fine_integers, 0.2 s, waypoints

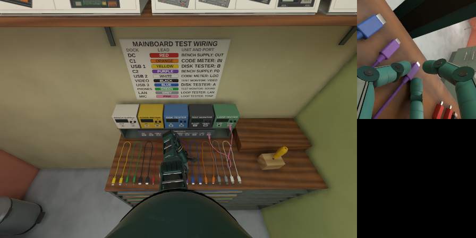R 357 1 20, -79 6 -61, -24 89 40, 20, tips 0 -18 152, 16 9 153, -16 9 153. Base. Head 0 50. Camera 106 0 837, 64 0 -77, 0 -100 0
35692,54,2030,4964,-21965,-3300,2044,0,-1797,15227,1639,946,15256,-1617,933,15291,0,0,0,6,8734

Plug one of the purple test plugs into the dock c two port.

35704,88,1617,4964,-21968,-3322,1126,0,-1297,15227,1139,646,15256,-1117,633,15291,3,0,2,0,8708
